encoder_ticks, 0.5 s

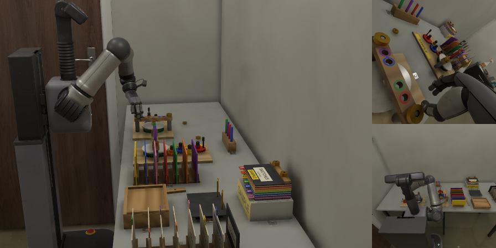R joints 139 -5 67 109 126 92 -14, 321 59 93, 0 1 -100, 28 -96 -1, 24, tips 16 27 103, 20 63 105, 5 64 105, -8 34 55. Torso joints 599. Base. Camera 295 -1842 655, 12 95 -30, 99 -13 -1
3631,1986,2811,3291,3486,3095,1892,24,16,27,103,20,63,105,5,64,105,-8,34,55,599,0,0,2048

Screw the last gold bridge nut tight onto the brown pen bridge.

3617,1930,2825,3218,3497,3114,1882,43,9,7,104,20,63,105,5,64,105,-8,34,55,599,0,0,2048
